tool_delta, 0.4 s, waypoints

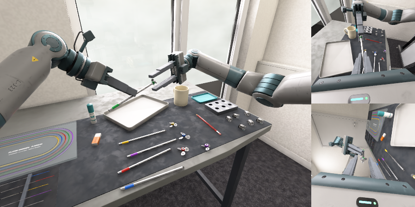R -11 201 569, -71 19 -68, 19 98 7, 43. L -88 210 498, 66 62 43, 65 -19 -73, 7. Camera 409, -1 46 89, 100 3 0

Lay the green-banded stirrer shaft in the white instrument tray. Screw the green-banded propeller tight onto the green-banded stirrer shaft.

R501500500500500500477 L500500500500500500493
